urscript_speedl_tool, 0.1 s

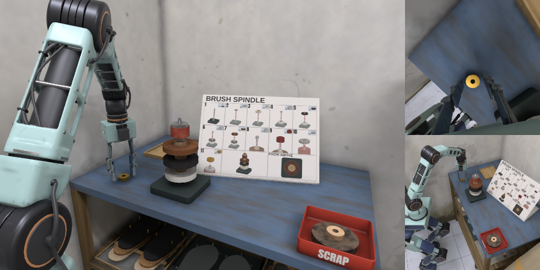R -270 411 837, 0 100 0, 81 0 59, 55. Base. Camera 443, 0 31 95, 100 0 0

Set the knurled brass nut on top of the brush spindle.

speedl(in_tool([-0.001, -0.001, 0.018, 0.00, 0.00, 0.00]), a=5)
rq_move(154)
set_base([0.000, 0.000, 0.00])
